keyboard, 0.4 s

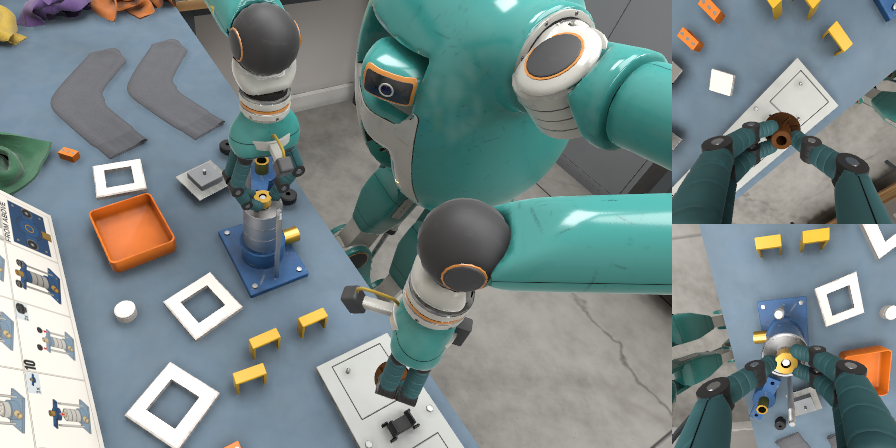R -44 487 473, 0 100 0, -90 0 -44, 13, tips 0 -16 144, 12 14 145, -12 15 146. L 135 507 230, 0 100 0, 30 0 95, 11, tips 0 14 144, 12 -14 146, -12 -14 146. Base. Camera 629, 9 75 66, 99 -12 0

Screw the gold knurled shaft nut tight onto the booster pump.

R> a1 s2 e46 x13 thumb 0 -6 5 index 0 5 4 middle 0 7 5 L> x11
